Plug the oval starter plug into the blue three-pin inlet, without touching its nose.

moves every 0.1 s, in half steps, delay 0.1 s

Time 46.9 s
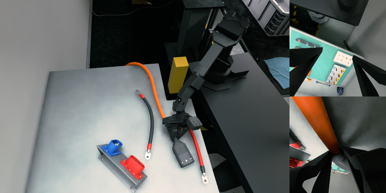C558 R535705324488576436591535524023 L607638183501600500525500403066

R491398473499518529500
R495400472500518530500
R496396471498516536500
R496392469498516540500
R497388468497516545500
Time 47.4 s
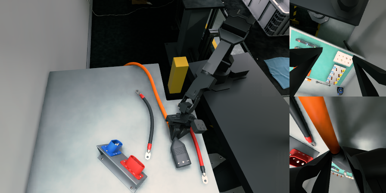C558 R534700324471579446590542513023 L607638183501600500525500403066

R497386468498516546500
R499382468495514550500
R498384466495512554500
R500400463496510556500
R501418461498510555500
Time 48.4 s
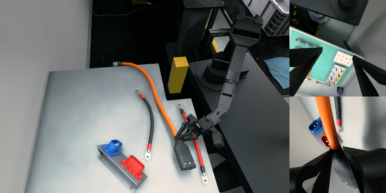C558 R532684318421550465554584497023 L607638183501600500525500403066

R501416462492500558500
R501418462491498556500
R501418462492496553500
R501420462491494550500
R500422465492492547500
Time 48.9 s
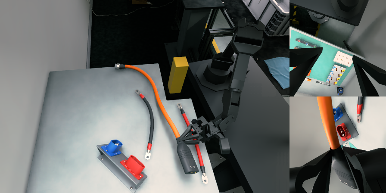C558 R531675314408521465524597494023 L607638183501600500525500403066

R499424468492492543500
R496426471493492540500
R495428474495492535500
R496430476494492533500
R498434479495494528500
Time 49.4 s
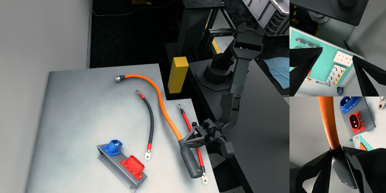C558 R530667310408500461503600492023 L607638183501600500525500403066

R498440481495494524500
R500446485495494519500
hold
hold
hold
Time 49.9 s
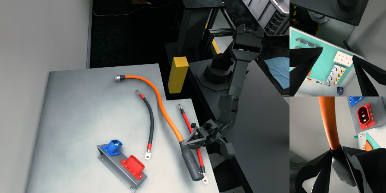C558 R530664308410492458495600492023 L607638183501600500525500403066

hold
R491442515496502517500
R480430535499504524500
R467452549507508527500
R459480557515512526500
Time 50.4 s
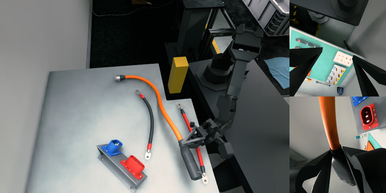C558 R527663310410488459489599494023 L607638183501600500525500403066

R452486562520518526500
R448488566524522527500
R442490568531526526500
R439494572534530524500
R436496575537532521500
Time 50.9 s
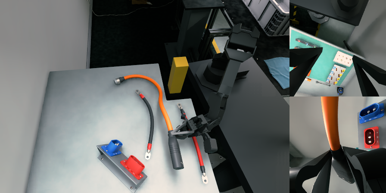C558 R518665321407482468477596513024 L607638183501600500525500403066

R433496577538534518500
R433492572538534517500
R432486566537534515500
R436488558535532511500
R438488548533528506500
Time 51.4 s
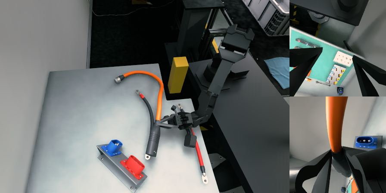C558 R506668333403482482476588542023 L607638183501600500525500403066

R442490542532526504500
R447492538530524500500
R451490534526522500500
R458488529524518501500
R464486522520516500500
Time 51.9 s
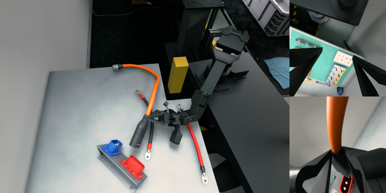C558 R497672340401487493486578561023 L607638183501600500525500403066

R468484516518514501500
R472482512513512501500
R477478508510510502500
hold
R488474503
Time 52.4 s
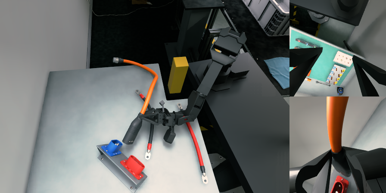C558 R493674342400490499492573568023 L607638183501600500525500403066

hold
hold
hold
hold
hold
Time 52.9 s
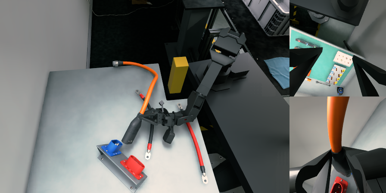C558 R493674343400490499492573568023 L607638183501600500525500403066

hold
hold
hold
hold
hold
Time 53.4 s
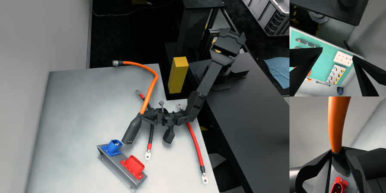C558 R493674343400490499492573568023 L607638183501600500525500403066

hold
hold
hold
R490446507497492508500
R486424513491484508500
R479418518491480508500
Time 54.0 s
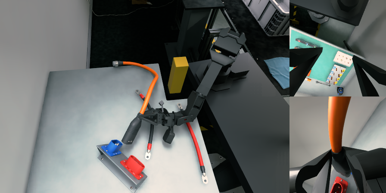C558 R492674342400491497491573568023 L607638183501600500525500403066

R476416521491480510500
R472448521499484507500
R468484518505488507500
R467482519504498514500
R465470519499504522500
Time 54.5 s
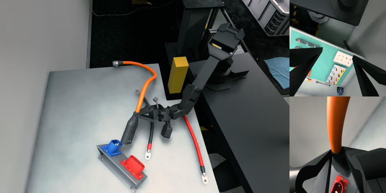C558 R488673344401492486484574565023 L607638183501600500525500403066

R467470519498510525500
R470464515496514526500
hold
R485468506498508516500
hold
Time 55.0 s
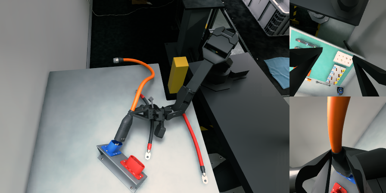C558 R483674346402483490481573565024 L607638183501600500525500403066

R492466506
hold
hold
hold
hold
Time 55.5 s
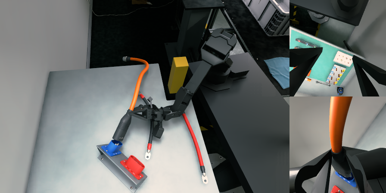C558 R482675348402482492481574565024 L607638183501600500525500403066

hold
hold
hold
hold
hold
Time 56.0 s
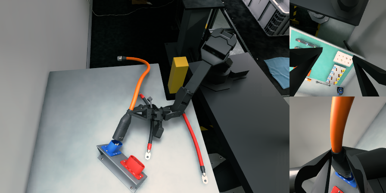C558 R482675348402483492481574565024 L607638183501600500525500403066

hold
hold
hold
hold
hold
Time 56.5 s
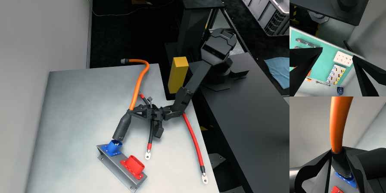C558 R482674348402482492481574565024 L607638183501600500525500403066

hold
hold
hold
hold
hold
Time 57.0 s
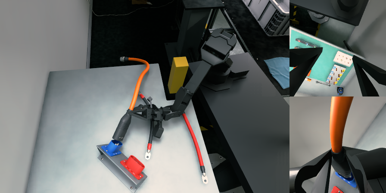C558 R482674348402482492481574565024 L607638183501600500525500403066

hold
hold
hold
hold
hold
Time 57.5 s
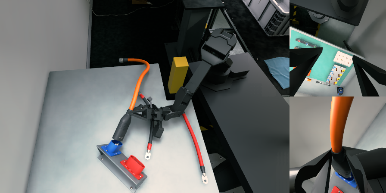C558 R482674348402482492481574565024 L607638183501600500525500403066

hold
hold
hold
hold
hold
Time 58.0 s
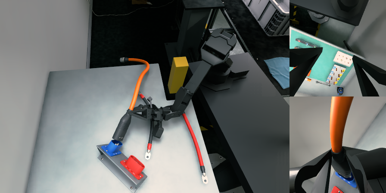C558 R482674348402482492481574565024 L607638183501600500525500403066

hold
hold
R503474488504498509500
R506482482505498507500
R507484480
hold
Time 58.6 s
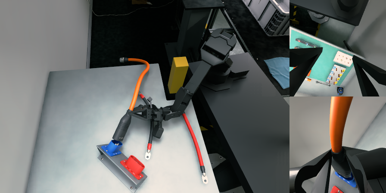C558 R482676347402483491482574565024 L607638183501600500525500403066

hold
hold
hold
R497466493
R492470491
R488474488
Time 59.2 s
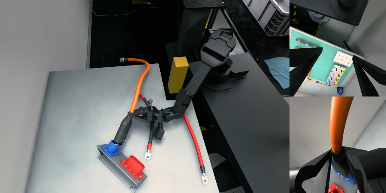C558 R483678346402484491482573566024 L607638183501600500525500403066

R485476485
R487474484
R491472484502500510500
hold
hold
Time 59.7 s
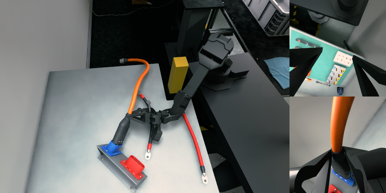C558 R481679345402483492482574565024 L607638183501600500525500403066

hold
hold
hold
hold
hold
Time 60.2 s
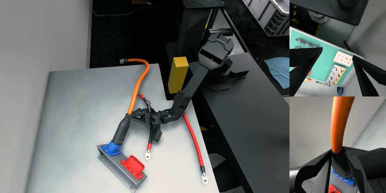C558 R480679345402483492482574565024 L607638183501600500525500403066

hold
hold
R506470484508502508500
R511472480511504506500
R517474473514506503500
R519476468518506501500
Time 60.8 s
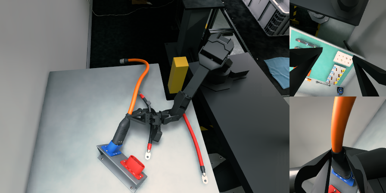C558 R481679345401484494484572567024 L607638183501600500525500403066

R522476460519506498500
R524476455519504498500
R524478450521502498500
R526478448520500496500
R527480445518498497500
